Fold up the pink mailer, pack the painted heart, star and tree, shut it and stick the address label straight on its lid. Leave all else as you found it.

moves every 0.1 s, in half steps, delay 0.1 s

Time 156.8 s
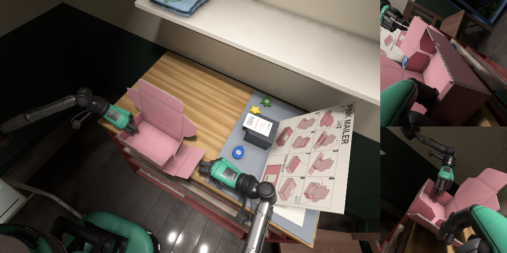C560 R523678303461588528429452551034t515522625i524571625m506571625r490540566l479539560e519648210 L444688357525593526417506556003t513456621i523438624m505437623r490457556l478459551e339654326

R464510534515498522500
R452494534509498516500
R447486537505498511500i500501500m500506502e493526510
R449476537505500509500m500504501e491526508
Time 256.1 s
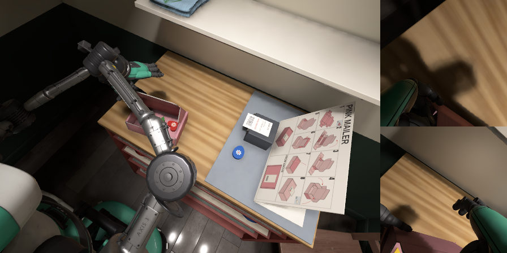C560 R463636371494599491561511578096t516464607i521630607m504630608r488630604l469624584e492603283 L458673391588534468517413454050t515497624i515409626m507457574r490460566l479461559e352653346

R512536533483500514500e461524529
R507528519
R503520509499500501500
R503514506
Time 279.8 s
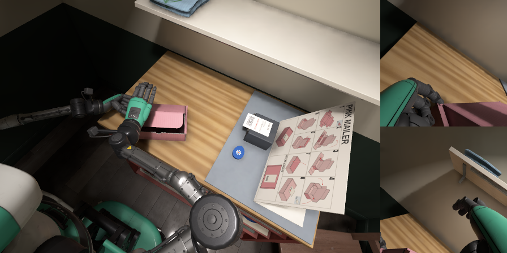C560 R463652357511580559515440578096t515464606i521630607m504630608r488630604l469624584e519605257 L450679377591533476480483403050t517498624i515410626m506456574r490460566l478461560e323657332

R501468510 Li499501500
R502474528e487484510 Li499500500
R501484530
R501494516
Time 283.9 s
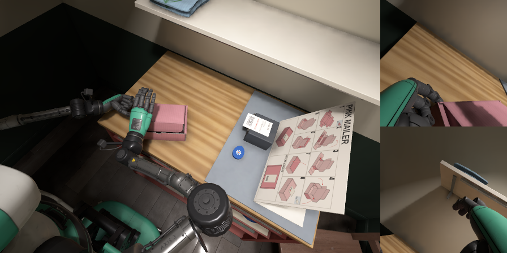C560 R463663362515557581510418556096t515463605i521630607m504630608r488630604l469624584e518621265 L450679377591533476480483403049t518496625i515408626m506456574r490460566l478461560e323657332

R500510497507500499500 Lt487500498
Rt501502502 Lt487499499i500506500
R501504504 L500512497
R501502504503502500500t501502502
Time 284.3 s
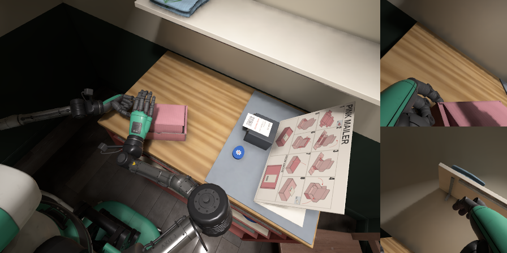C560 R463664361515555582510417555096t515463606i521630607m504630608r488630604l469624584e518622265 L450679377591533476481483403050t518497624i515409625m506456574r490460566l478461560e323657332

Rt501502502
Li500506501
R501502504t501502502
R503502497500500500500 L501512499
R502500490 L501512501
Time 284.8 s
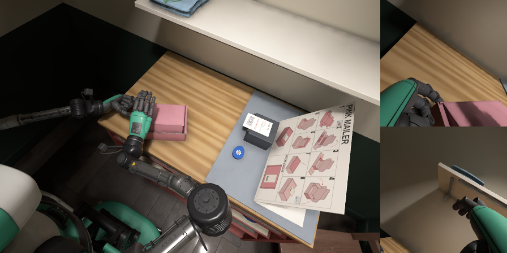C560 R463664361515555582510417555096t515464606i521630607m504630608r488630604l469624584e518622265 L450679377591533476480483403050t518497624i515409625m506456574r490460566l478461560e323657332

R503494483496500501500 L501512501
R508488482490502501500 L501512501
R513474493481504504500t500499499e508464482
R518464510473506506500t499499499e499446484 Lt487496500
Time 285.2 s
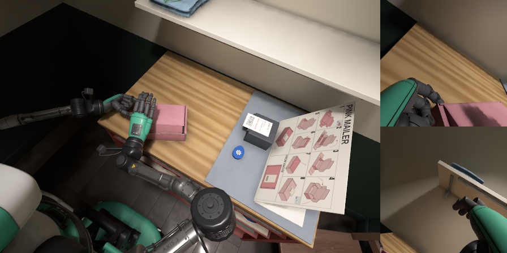C560 R465661358515562577512421560096t516465607i521630607m504630608r488630604l469624584e520618262 L450679377591533476480483403050t518499624i515411626m506456574r490460566l478461560e323658332

R519462532466508507500 Li500503500
R520464547466506507500
R520490556466506507500t500499499 Lt488495499i500502500
R519504561470506509500
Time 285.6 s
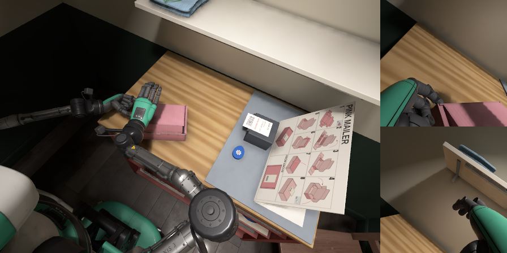C560 R469656366515579559520439577096t515464607i521630607m504630608r488630604l469624584e517609262 L450679377591533476480483403050t517498625i515411626m506456574r490460566l478461560e323657332

R513522546479506506500e478492529 Li500502500
R506532524489504502500e484504524 Lt488495499
R503538506494502503500e494514514
R502536496e501514504 Li499501500
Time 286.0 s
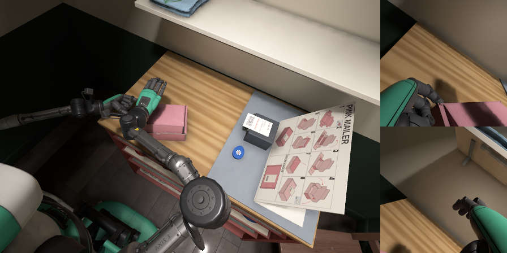C560 R471662372514586549524449583096t515463606i521630607m504630608r488630604l469624584e514609267 L450679377591533476480483403050t518498624i515411625m506456574r490460566l478461560e323658332

R502538493497502500500
R502536496
R501532499t500501501 Li500501500
R501530501499500501500
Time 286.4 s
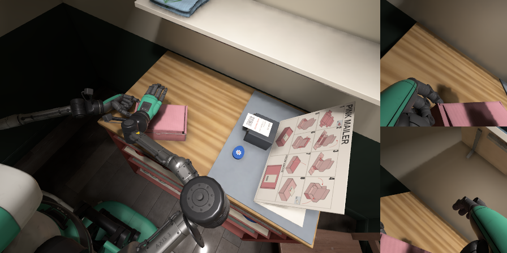C560 R471669370514587547525450583096t515463606i521630607m504630608r488630604l469624584e514612268 L450679377591533476480483403050t518498624i514411625m506456574r490460566l478461560e323658332

R501528501 Lt488495499i501500500
R501528501
R501518501
R501508501500500500500 Lt488494500
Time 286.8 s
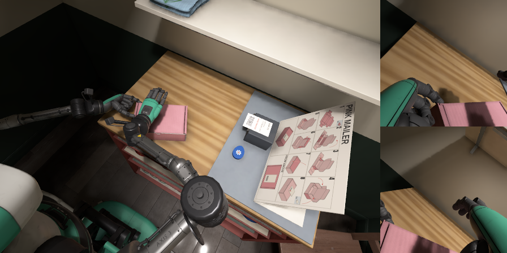C560 R471673370514587546525452584096t515463606i521630607m504630608r488630604l469624584e514615269 L450679377591533476480483403050t518498624i515410625m506456574r490460566l478461560e323658332

hold
Li499500500
hold
hold
R501508504501504499500 L503512509501504504500
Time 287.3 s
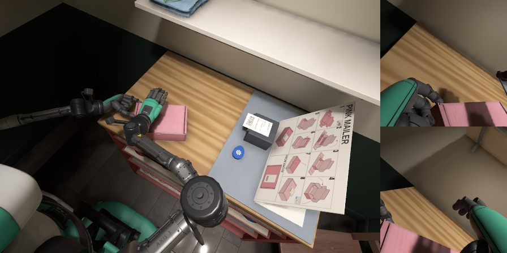C560 R471673370513588546525452584096t515464606i521630607m504630608r488630604l469624584e514615269 L450679377591533476480483403050t518497625i514409625m506456574r490460566l478461560e323658332

R500508508501510499500t501500501e487498515 L504510516501510504500
R500508511503516500500 L504510524501514501500i501500500
R498508513503518500500 L505510531501518501500t488493499e518474522
R498510516501522499500t504501501 L506512536503520503500e525496518
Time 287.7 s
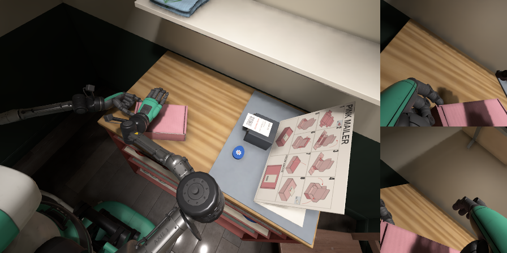C560 R471673372518588544533453581096t513464607i521630607m504630608r488630604l469624584e511614272 L451679380588533466471483406050t517498625i515410625m506456574r490460566l478461560e325652336

R497510514501524499500 L509512536503522503500t488493499
R497510514501526499500t504500500 L510510534501526501500
R498508516504526499500 L513510534503526500500
R498508516504526499500t506500500 L513508534503526500500t489490500
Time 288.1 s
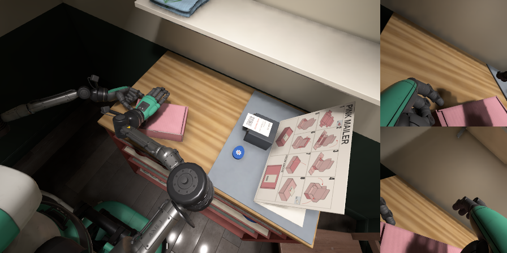C560 R471673374525588540547453575096t512464606i521630607m504630608r488630604l469624584e505616279 L453679386581534452455483412053t517501624i515410625m506456574r490460566l478461560e334657339

R499510517501528499500t507500501 L515510533503526500500t489489500
R498510518501528499500t508500501e455508534 L517508533501526499500t490489500
R499508517503526497500 L517508530501524499500t490488500
R501508516503524497500t509501501 L516508529501522501500
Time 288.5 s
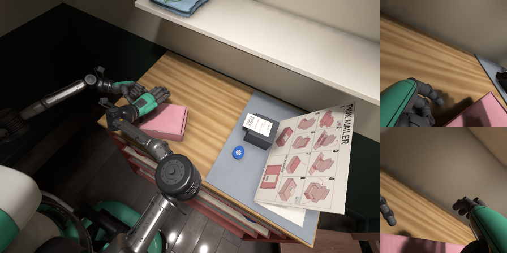C560 R471673376532588534560453565096t513463606i521630607m504630608r488630604l469624584e498617284 L455679392571533438439483422052t516499624i515410625m506456574r490460566l478461560e348660342

R501510513504522499500 L515508524501520501500t491488499
R500510508503514497500 Lt491491499
R498510504503506497500 L506508503501504499500
hold
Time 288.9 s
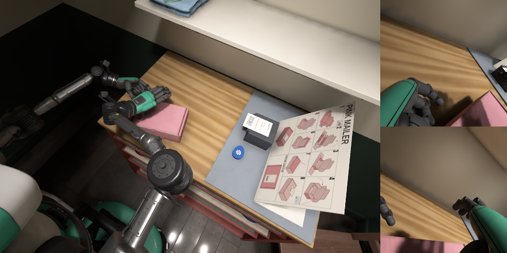C560 R472673377535588531566453559096t515464606i521630607m504630608r488630604l469624584e494619287 L457679394565534431433483428049t516497624i515410625m506456574r490460566l478461560e357658344

Lt491491500
R500506506 L503506503503500500500t492492500i500499500
R501482504 L500494500t492496500i500496500
R501454504 L497478497500498500500t492497500
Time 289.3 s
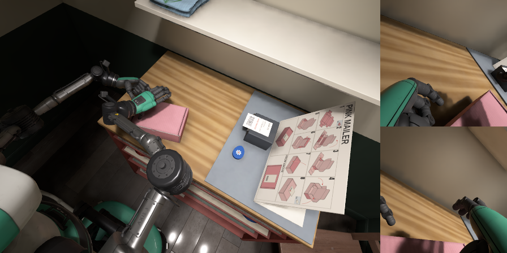C560 R472672377535588531566453559096t519464606i521630607m504630608r488630604l469624584e494619287 L457679394564534432433483428049t514496624i515408625m506456574r490460566l478461560e357658344

R507432499t500500501 L485462492499486501500t494498500
R513428490503504497500t496500500e509462486 L469452485496470504500t500502500
R535442476503508494500t495499499e519464479 L458450476491456505500t505506500e382464482
R559464464504512493500e532476473 L454454475491448505500t506506500
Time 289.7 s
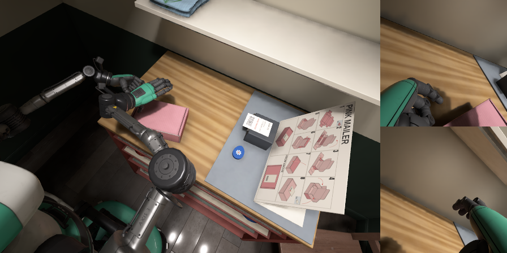C560 R475659376538587532566450556096t517464607i521630607m504630608r488630604l469624584e497612284 L452670393576534445449478417051t510496624i515406625m506456574r490460566l478461560e339654342

R578484463505518490500e538488470 L457458475491450505500t505505500
R583496466505520490500t499500500e533498474 L463460475489454505500
R593504473505524487500e526504481 L474470481490466501500
R611506481505530485500e519502485 L487482493496482498500
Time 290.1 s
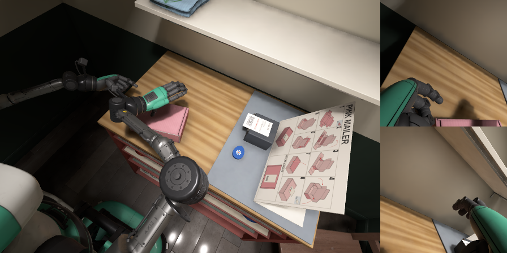C560 R494656368549582529570443544096t515464606i521630607m504630608r488630604l469624584e504610278 L444661389589534470479472406055t515501624i515406625m506456574r490460566l478461560e322642337

R622516484506534483500e514512492 L497502497
R626514488506536483500
R628516487505536482500
R626514485508536482500e503528506
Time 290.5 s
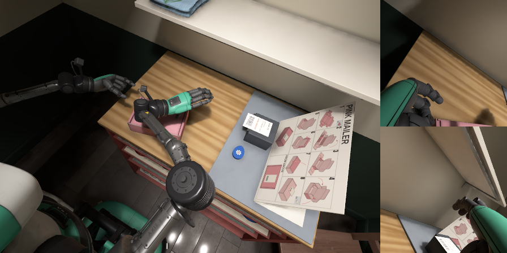C560 R521659365565574517571433524096t515464606i521630607m504630608r488630604l469624584e507614277 L444662389590534472481471406055t515501624i515406625m506456574r490460566l478461560e321642337

R626514485508536482500e498528507
R626514485508534482500e492534515
R598512490505526485500
R548504496502514493500
